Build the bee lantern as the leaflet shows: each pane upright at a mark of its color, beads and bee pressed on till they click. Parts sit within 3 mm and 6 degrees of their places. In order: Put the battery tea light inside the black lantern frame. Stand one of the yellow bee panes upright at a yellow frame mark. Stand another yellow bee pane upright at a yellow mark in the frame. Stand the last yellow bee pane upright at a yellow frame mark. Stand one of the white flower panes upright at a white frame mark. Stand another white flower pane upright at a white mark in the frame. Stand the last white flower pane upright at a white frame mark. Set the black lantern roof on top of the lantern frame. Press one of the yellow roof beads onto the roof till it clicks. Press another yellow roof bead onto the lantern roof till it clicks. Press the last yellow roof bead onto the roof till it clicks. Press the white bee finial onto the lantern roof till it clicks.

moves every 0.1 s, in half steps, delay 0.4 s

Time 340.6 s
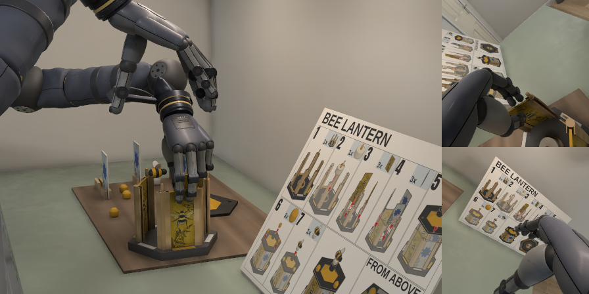C513 R481540490500600500597500526096t515488623i521606624m504606625r487607622l472604602e428539426 L483588552504599487466513593018t515470624i524437625m506437625r490459564l478460557e404552613

L468462560501466503500e459484576
L460486575501464503500l500501501e448490583
L458502580500462504500
L456506579500462504500
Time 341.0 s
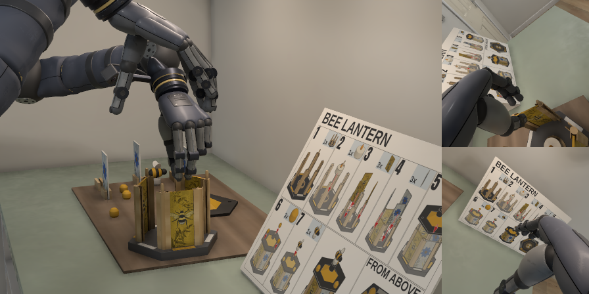C513 R481541490500600500597500526096t515488623i521606624m504606625r487607622l472604602e428539426 L481577556504599489453512587020t514471625i524436625m506436625r490459566l479460559e401548620

L456504579503462503500
L455504581503462503500
L457504582500462504500
L458504580500462504500
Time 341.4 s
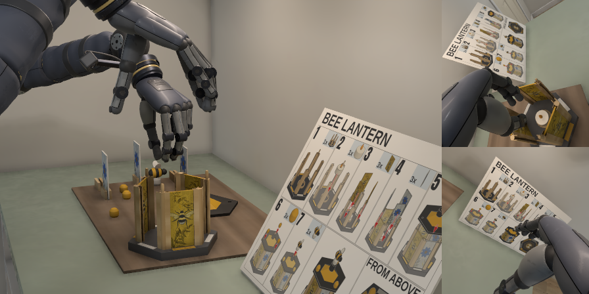C513 R481540490500600500597500526096t515488623i521606624m504606625r487607622l472604602e428539425 L472576573505599491430510571020t514471625i524436625m506436625r490460566l479461560e389547637

L458504580502462505500
L458504580503462503500e435484539
L458504580503462503500
L455504581502462505500
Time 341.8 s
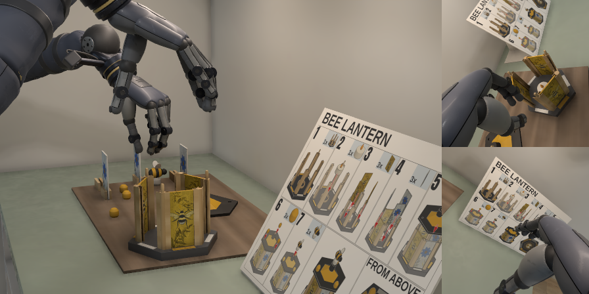C513 R481540490500600500597500526096t515488623i521606624m504606625r487607622l472604602e428539425 L462577590505600494413508548020t514471625i524436625m506436625r490460566l479461560e374547649

L455506581500462504500
L458504580501462503500
L458504580503462503500
L458504580503462503500
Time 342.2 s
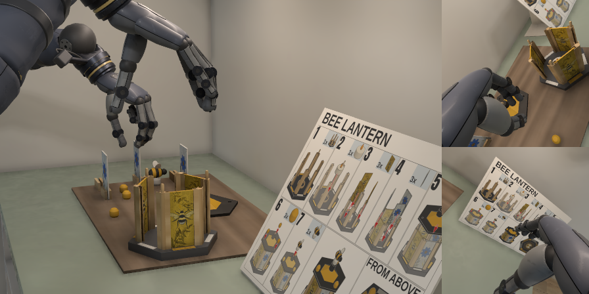C513 R481540490500600500597500526096t515488623i521606624m504606625r487607622l472604602e428539425 L453578608504600496402504521020t514471625i524436625m506436625r490460566l479461560e360544657

L458504580503462503500
L459504578502462505500
L466510566500468504500
L475522546501474503500
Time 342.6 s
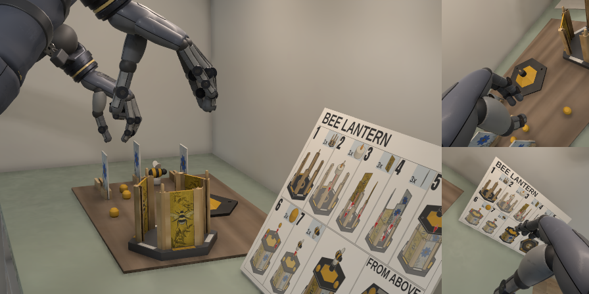C513 R481540490500600500597500526096t515488623i521606624m504606625r487607622l472604602e428539425 L443579626503600498400503492020t514471625i524436625m506436625r490460566l479461560e346542661

L488528525502482501500
L496526509
L500516500
hold
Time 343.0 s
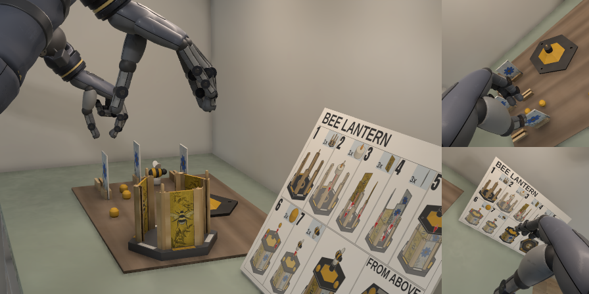C513 R481540490500600500597500526096t515488623i521606624m504606625r487607622l472604602e428539425 L436582640500600500405500468020t514471625i524436625m506436625r490460566l479461560e337540662

hold
L498500499
hold
L500506500
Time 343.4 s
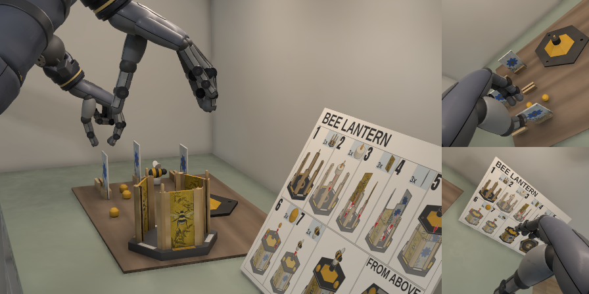C513 R481540490500600500597500526096t515488623i521606624m504606625r487607622l472604602e428539425 L435585641500600500406500465020t514471625i524436625m506436625r490460566l479461560e337541662

L502512501
L504524501
L502536501t501497500i500502500m500502500
L502536501t501494500i500505500m500505500
L500526500t500494500i500505500
L500514500t500494500i500506500m500505500
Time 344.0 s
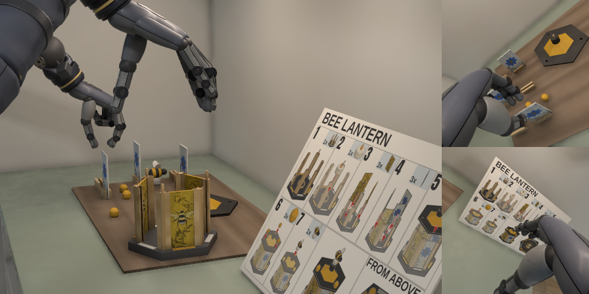C513 R481540490500600500597500526096t515488623i521606624m504606625r487607622l472604602e428539425 L436587641500600500406500465020t514471625i524436625m506436625r490460566l479461560e337541662

Lt500494500i500506500m500505500
L500500500t500494500i500506500m500505500
Lt500494500i500506500m500505500
Lt500497500i500505500m500505500
